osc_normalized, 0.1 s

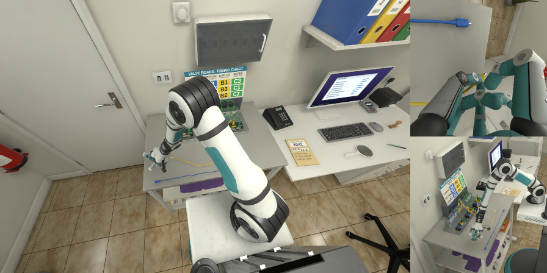R 465 389 927, 6 58 -82, 76 51 41, 14, tips 0 -3 144, 26 -8 108, 16 21 108, -5 15 146, 20 7 93. Base. Camera 14 174 1731, 58 -12 -81, -20 -98 0

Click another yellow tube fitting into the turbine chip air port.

[0.056, -0.045, 0.024, -0.059, -0.086, 0.040, 1.00, 0.000, 0.000, 0.000, 0.000, 0.000, 0.000, 0.000, 0.000, 0.000, 0.000, 0.000, 0.000, 0.000, 0.000, 0.000, 0.000, 0.000, 0.000]
